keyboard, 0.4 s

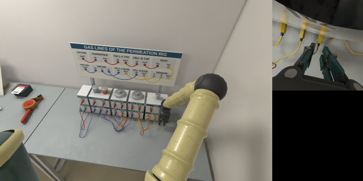R 239 1008 717, 0 100 8, 99 1 -14, 26. Camera 1945, 2 68 73, 100 -3 0

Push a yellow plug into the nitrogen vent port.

> d53 r14 s15 k1 e14
